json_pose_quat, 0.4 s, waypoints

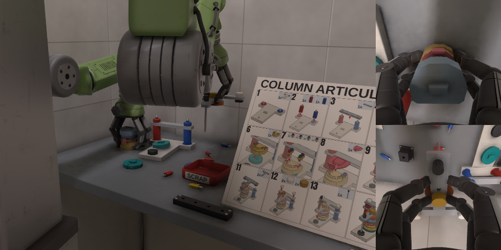R 576 -161 191, 26 -4 -97, 13 99 0, 22, tips 18 -18 146, 18 20 146, -18 19 146, -18 -18 146. L 621 112 15, 0 0 -100, 11 99 0, 45, tips 19 30 146, 18 -31 146, -18 -36 146, -18 36 146. Base. Camera -383 -356 364, 93 26 -25, 27 -96 1
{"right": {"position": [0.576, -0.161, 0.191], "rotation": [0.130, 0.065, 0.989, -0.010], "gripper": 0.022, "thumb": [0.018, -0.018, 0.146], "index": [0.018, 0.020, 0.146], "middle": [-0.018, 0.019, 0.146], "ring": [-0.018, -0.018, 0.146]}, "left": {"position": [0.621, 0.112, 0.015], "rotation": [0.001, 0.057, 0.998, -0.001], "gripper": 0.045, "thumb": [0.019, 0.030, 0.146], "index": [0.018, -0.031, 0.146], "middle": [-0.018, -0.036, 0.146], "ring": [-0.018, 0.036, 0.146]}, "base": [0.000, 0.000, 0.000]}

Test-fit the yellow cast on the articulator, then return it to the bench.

{"right": {"position": [0.576, -0.162, 0.192], "rotation": [0.131, 0.064, 0.989, -0.010], "gripper": 0.007, "thumb": [0.018, 0.003, 0.137], "index": [0.018, -0.013, 0.129], "middle": [-0.018, -0.012, 0.130], "ring": [-0.018, 0.012, 0.130]}, "left": {"position": [0.621, 0.108, 0.041], "rotation": [0.001, 0.057, 0.998, -0.002], "gripper": 0.030, "thumb": [0.018, 0.015, 0.142], "index": [0.018, -0.008, 0.140], "middle": [-0.018, -0.010, 0.140], "ring": [-0.018, 0.011, 0.140]}}
